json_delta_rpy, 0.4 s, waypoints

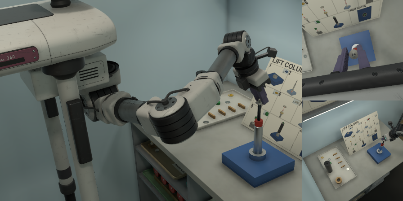R 697 -192 258, 43 -2 -90, -5 -100 -1, 22. Base. Camera -106 -1036 819, 40 81 -43, 87 -48 -8

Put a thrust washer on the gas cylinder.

{"arm": {"position": {"x": 0.0, "y": 0.0, "z": -4.0}, "rotation": {"roll": -0.2, "pitch": 0.4, "yaw": 0.8}, "grip": 0.34}, "base": {"forward": 0.0, "left": 0.1, "turn_left": 0.0}}
